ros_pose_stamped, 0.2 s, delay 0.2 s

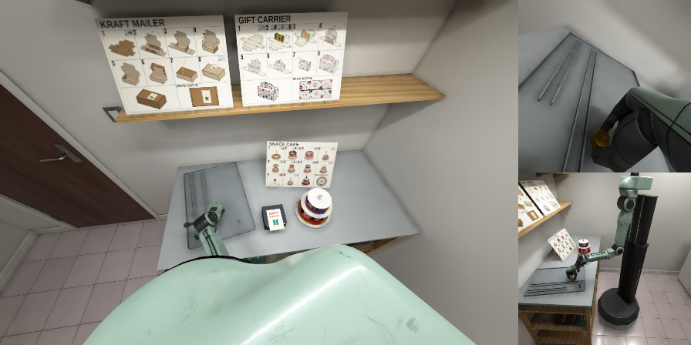R 548 -145 825, 0 0 -100, 70 -71 0, 14, tips 20 32 149, 20 79 151, 8 52 89, -13 49 79. Base. Head -43 52. Camera 85 -51 1761, 45 -42 -79, -68 -73 0
pose: {position: {x: 0.5478, y: -0.1455, z: 0.8252}, orientation: {x: -0.926, y: -0.379, z: -0.002, w: 0.002}}
gripper: {position: 0.0143}
thumb: {thumb_x: 0.0195, thumb_y: 0.0319, thumb_z: 0.1485}
index: {index_x: 0.0204, index_y: 0.0785, index_z: 0.1506}
middle: {middle_x: 0.0082, middle_y: 0.0521, middle_z: 0.0889}
ring: {ring_x: -0.0134, ring_y: 0.0486, ring_z: 0.0790}
base: {forward: 0.0000, left: 0.0000, turn_left: 0.000}
head: {pan: -0.749, tilt: 0.906}

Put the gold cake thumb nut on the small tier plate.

pose: {position: {x: 0.5454, y: -0.1487, z: 0.8383}, orientation: {x: -0.926, y: -0.378, z: -0.003, w: 0.001}}
gripper: {position: 0.0001}
thumb: {thumb_x: 0.0206, thumb_y: 0.0438, thumb_z: 0.1465}
index: {index_x: 0.0222, index_y: 0.0682, index_z: 0.1479}
middle: {middle_x: 0.0082, middle_y: 0.0523, middle_z: 0.0818}
ring: {ring_x: -0.0133, ring_y: 0.0486, ring_z: 0.0737}
base: {forward: 0.0000, left: 0.0001, turn_left: 0.000}
